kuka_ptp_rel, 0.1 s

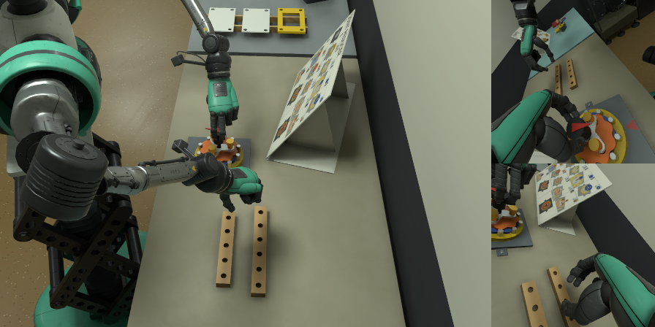R joints -3 109 -29 133 40 -21 56, 359 -299 129, 3 1 -100, 94 35 3, 30, tips 15 24 124, 23 69 125, 6 70 125, -10 40 66, -22 39 60. L joints 104 25 -128 101 -41 27 117, 379 -30 116, -1 -3 -100, 16 99 -4, 32, tips 15 -24 124, 24 -70 125, 6 -71 125, -10 -43 56, -22 -42 51. Torso joints 363. Base. Camera 141 -1041 1051, 21 67 -72, 95 -30 0

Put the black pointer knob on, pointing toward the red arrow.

R: PTP_REL {A1 -0.02, A2 -0.02, A3 0.04, A4 0.02, A5 0.01, A6 -0.05, A7 -0.01}
R: GRIP(29.8)
L: PTP_REL {A1 -0.29, A2 -0.16, A3 0.05, A4 -0.32, A5 0.02, A6 -0.01, A7 -0.15}
L: GRIP(17.1)
